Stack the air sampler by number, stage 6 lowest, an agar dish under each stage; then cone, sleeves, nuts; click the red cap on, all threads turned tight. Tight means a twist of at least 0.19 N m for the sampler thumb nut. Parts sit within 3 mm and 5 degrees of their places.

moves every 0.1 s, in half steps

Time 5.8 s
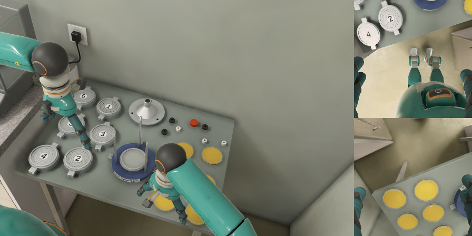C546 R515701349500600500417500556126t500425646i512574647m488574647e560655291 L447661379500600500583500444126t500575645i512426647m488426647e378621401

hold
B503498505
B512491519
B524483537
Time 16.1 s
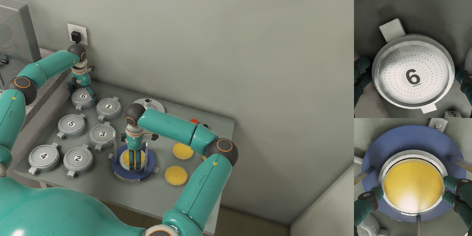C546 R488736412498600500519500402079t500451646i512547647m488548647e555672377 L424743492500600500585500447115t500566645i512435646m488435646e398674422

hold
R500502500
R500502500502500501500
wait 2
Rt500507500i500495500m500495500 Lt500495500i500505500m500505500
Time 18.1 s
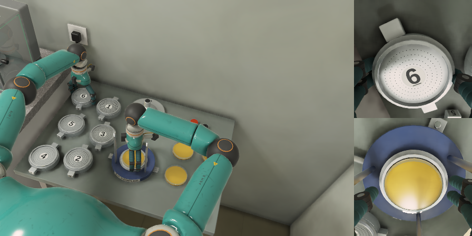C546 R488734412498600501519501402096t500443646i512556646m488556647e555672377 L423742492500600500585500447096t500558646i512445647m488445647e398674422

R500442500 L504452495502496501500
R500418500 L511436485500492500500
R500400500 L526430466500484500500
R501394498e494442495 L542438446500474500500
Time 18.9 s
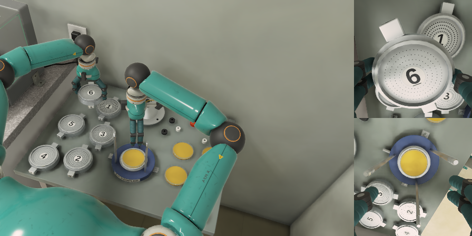C546 R489693412498600501519501402096t500443646i512556646m488556647e553651374 L439718473500600501598500478096t500558646i512445647m488445647e388655419

R544432509500510500500e496472494 L552454433498464499500e498466490
R575466514500516500500e536488473 L550454433500464500500
R594510516500518500500e555506466 L555450432500466500500
R596542517500518500500e556524468 L553454432497466501500
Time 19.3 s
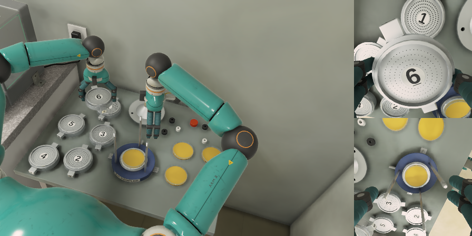C546 R505689415498600501507501400096t500443646i512556646m488556647e560647369 L450708458500600501600500504096t500558646i512445647m488445647e388647417

R593558518500518500500e555536470 L554450434498464499500
R590560519500518500500e548534471 L552454433498464499500
R588556518500518500500e543524469 L552450433500466500500
R591560517498520499500e536528473 L553456432500466500500
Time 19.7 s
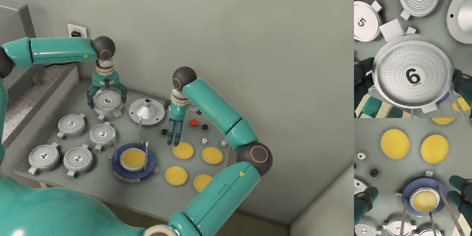C546 R524701419498600501493501400096t500443646i512556646m488556647e570654362 L462698444500600501596500529096t500558646i512445647m488445647e392640415

R591556517501518498500 L555456432500464500500
R591558517501518498500 L555458432498464499500
R591560517500518500500 L554462430498464499500
R590558519500518500500 L554462430500464500500
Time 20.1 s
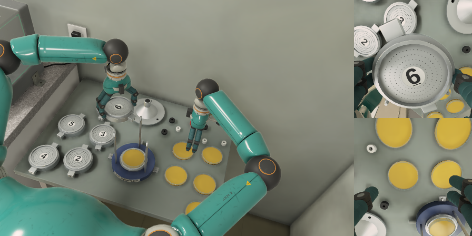C546 R544714423498600501480500402096t500443646i512556646m488556647e577661357 L474690429500600501584499554096t500558646i512445647m488445647e400633412

R588558518500518500500 L556468429499462502500
R587560517501518498500 L556476429500462500500e552466477
R579562516501516498500e508522493 L551494435500466500500e546476481
R567560512501514498500 L542510446498472499500e539486487
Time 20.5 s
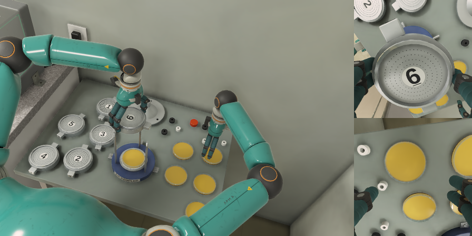C546 R562727427499600501468500405096t500443646i512556646m488556647e580667354 L485686415500600501568500574096t500558646i512445647m488445647e410627408

R544546509500510500500 L526520468498482499500
R522534505 L510522487
R505516502 L502512496500498500500
R500506500 L500504500
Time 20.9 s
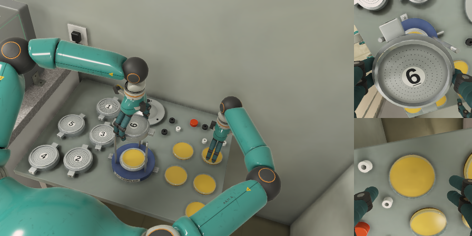C546 R566733428499600500465500406096t500443646i512556646m488556647e580670354 L488690412499600501563500578096t500558646i512445647m488445647e413626407

hold
hold
R500502500 L501510503
R500504500 L500524504
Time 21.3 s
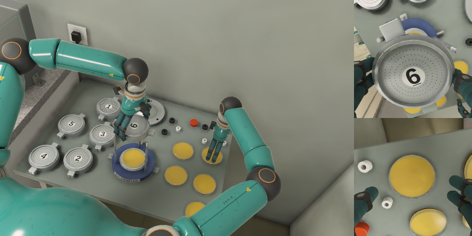C546 R566733428499600500465500406096t500443646i512556646m488556647e580670354 L488691412500600501563500577096t500558646i512445647m488445647e414627408

R500510500 L500546504500502500500
R499516502 L502566505
R499522502501500498500 L503582503
R500526500 L502592501
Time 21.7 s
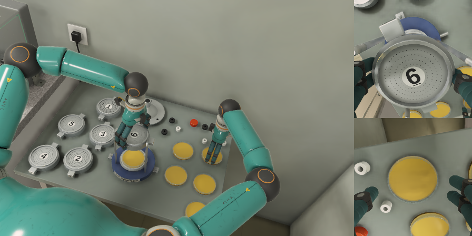C546 R566737428500600501465501406096t500443646i512556646m488556647e580672354 L488706413500600501564500577096t500558646i512445647m488445647e415632411

R499528497 L500596500
R500526500 L500594500e515538515
R500522500 L500586500e517534512
R500518500 L501574498
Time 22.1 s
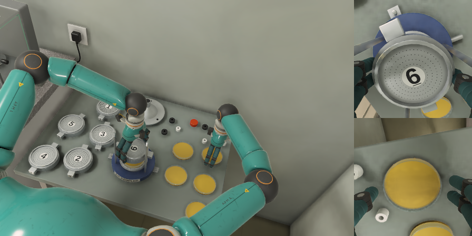C546 R566743428500600501465501406096t500443646i512556646m488556647e580674354 L488726413499600501564500577096t500558646i512445647m488445647e418641414

R500512500 L500552500
R500506500 L500530500
R500504500 L500514500
hold
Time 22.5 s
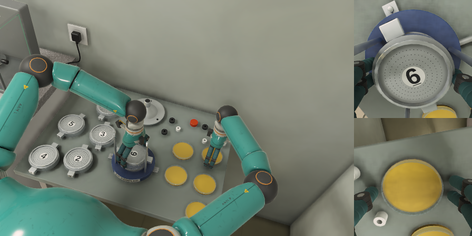C546 R566744428500600501465501406096t500443646i512556646m488556647e580676354 L488732413500600501564500577096t500558646i512445647m488445647e420645416

hold
hold
L500506500
L500514500502502501500
L498518499
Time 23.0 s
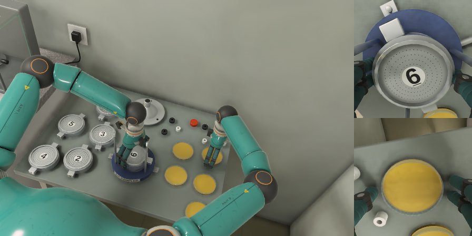C546 R566744428500600501465501406096t500443646i512556646m488556647e580676355 L488734413499600502565499576096t500558646i512445647m488445647e420646416

L498516499
hold
L500502500
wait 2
Rt500511500i500491500m500491500 Lt500482501i500515501m500515501
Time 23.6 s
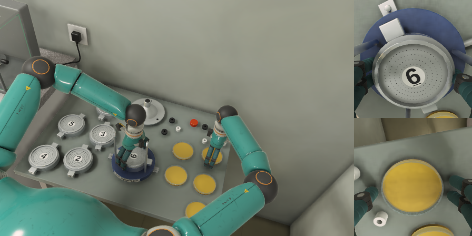C546 R566744428500600501465501406095t500443646i512556646m488555647e580676355 L488736413499600502565499576096t500558646i512445647m488445647e420647416

Rt500513500i500488500m500488500 Lt500499500i500500501m500500501
Ri500488500m500489500 Lt500501500i500498500m500498500
Rt500499500i500500501m500500501 Lt500502500i500498500m500498500
Rt500502500i500500501m500498500 L500502500t500503500i500497500m500497500
Rt500507500i500497500m500496500 Lt500507500i500493500m500493500
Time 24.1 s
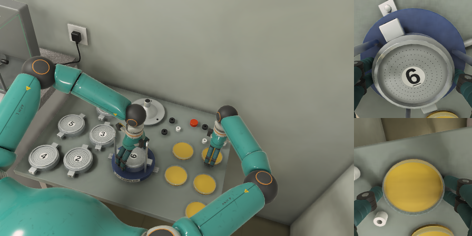C546 R566744428500600501465501406082t500450646i512549647m488549647e580676355 L488736413499600502565499576103t500561646i512442647m488441647e420647416

Rt500507500 Li500493500m500493500
Rt500509500i500493500m500493500 Lm500496500
Ri500493500m500492500 Lt500501500
Lt500499500
R500496500t500509500 L500492500
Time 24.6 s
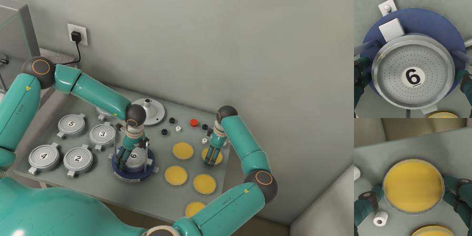C546 R566744428500600501465501406079t500452646i512548647m488548647e580676354 L488736413499600502565499576115t500567645i512435647m488435647e420647416

R500488500 L500480500
R498472499 L500456500
R496454500 L500430500
R484440497500496500500e499464497 L500410500
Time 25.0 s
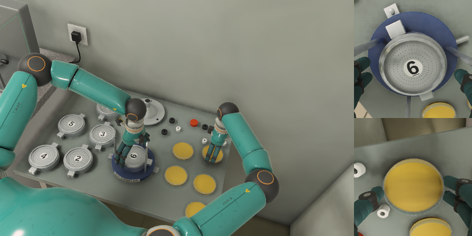C546 R566738428500600501465501406079t500452646i512548647m488548647e580673354 L488727413499600502565499576115t500566645i512435647m488435647e418643415

R466436493500492500500 L500398500
R449436490500490500500 L500392500
R438446487498488499500 L499394497
R434448486498486499500 L498394499500502500500e489454475
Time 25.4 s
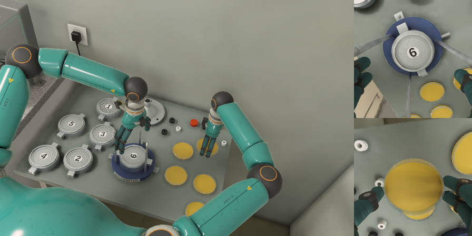C546 R556725426500600501472501404079t500452646i512548647m488548647e580666354 L488705413499600502565499576115t500566645i512435647m488435647e415633411

R431450487499486502500 L495394502500504500500e489456475
R431448487499486502500 L479410512500516500500e474470484
R431448487500486500500 L452438529500538500500
R431452487500486500500 L428484542500556500500
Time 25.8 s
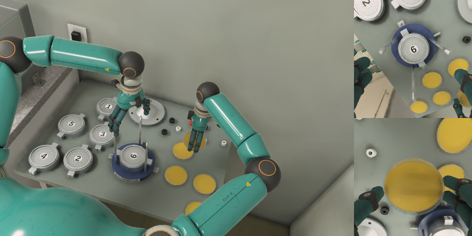C546 R541714422500600501482501402079t500452646i512548647m488548647e577662357 L483686416500600502575499566115t500566645i512435647m488435647e409626408

R431448489500486500500 L420524547500562500500
R431450489498486499500e476474520 L420550547499562502500
R431450487499486502500e472472523 L422558546499562502500
R431448487499486502500e470470522 L422558546500562500500
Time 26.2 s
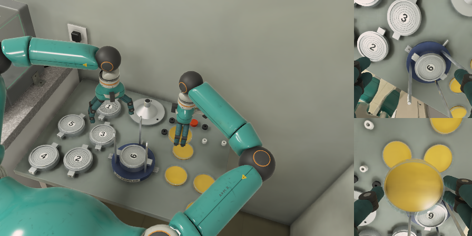C546 R526703420500600501492501400079t500452646i512548647m488548647e572656361 L466694426500600501596500527115t500566645i512435647m488435647e392634412

R431450487500486500500 L420560545500562500500
R430448486500486500500 L420558545500562500500
R431450487500486500500 L422558546499562502500
R431452487500486500500 L422556546499562502500e442532492
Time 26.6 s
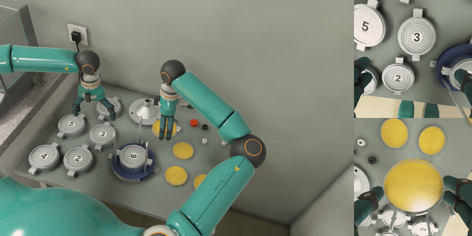C546 R512692417500600501503501400079t500452646i512548647m488548647e565651366 L449707435500600501598500481115t500566645i512435647m488435647e377644412

R430454486499486502500e455466522 L423556544500562500500e448530490
R426460484499484502500e453456516 L423558544502562501500e448532488
R423472485500484500500e451460517 L423562544502562501500e456530487
R431492487500486500500e457478518 L428562542500558500500
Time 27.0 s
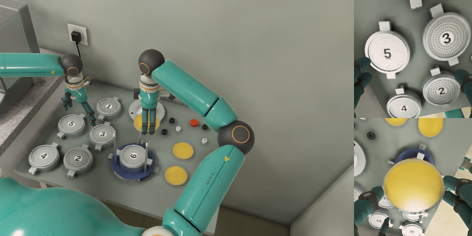C546 R496684413499600501514501401079t500452646i512548647m488548647e555643370 L432719445500600501580501440115t500566645i512435647m488435647e366650410

R448520490500490500500 L436562539500550500500
R469532495499494502500 L454554530502538501500
R487530499 L473542516502524501500
R498518499 L488524508
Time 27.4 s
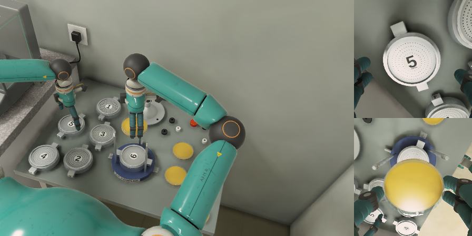C546 R488689412499600500519500402079t500452646i512548647m488548647e551644373 L421731451500600501559501420115t500566645i512435647m488435647e362656408

hold
L500502500500500500500
R500500500
hold
R500506500
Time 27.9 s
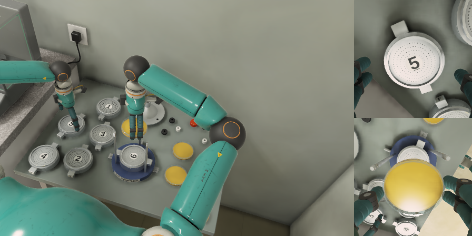C546 R488690412499600500519500402079t500452646i512548647m488548647e551645373 L421732451500600501558501419115t500566645i512435647m488435647e362656409

R500518500 L501504498
R499540502501498498500 L501510498
R501564503 L501518498
R501584503502500501500e512536508 L501524498
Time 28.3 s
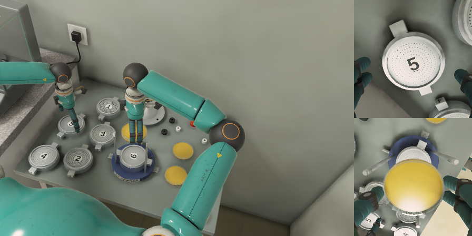C546 R488698412499600500520501402079t500452646i512548647m488548647e552649374 L421734451499600501559501419115t500566645i512435647m488435647e362657409

R501596503 L501526498
R500600500 L500526500
R500600500 L500522500
R500588500 L500522500
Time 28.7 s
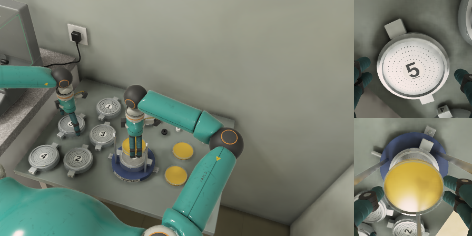C546 R488719412499600501520501402079t500452646i512548647m488548647e554660376 L421740451499600501559501419115t500566645i512435647m488435647e362659410

R500568500e500530504 L500520500
R500546500 L498516499
R500530500 L498512499
R501518498 L500508500
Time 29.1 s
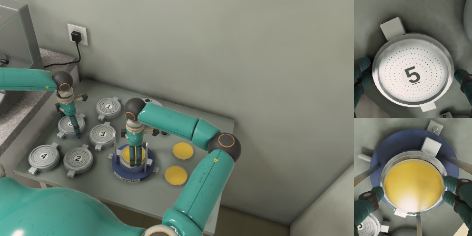C546 R488730412499600501520501402079t500452646i512548647m488548647e555665376 L421743451499600501558501419115t500566645i512435647m488435647e362661410

R502506501
hold
hold
Rt500507500i500495500m500494500 Lt500496500i500503500m500503500
Rt500502500i500498500m500498500 Lt500488500i500511500m500511500
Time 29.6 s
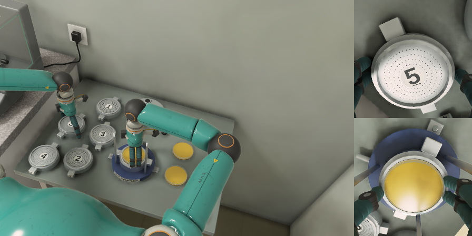C546 R488731412499600501520501402079t500452646i512548647m488548647e555665376 L421744451500600501558501419110t500564646i512437647m488437647e363661410

Rt500499500i500501500m500501500
Rt500498500i500502500m500502500 Lt500491500i500510500m500511500
Rt500497500i500503500m500503500 Lt500499501i500502500m500503500
Rt500496500i500505500m500504500 Lt500484502i500512501m500512501
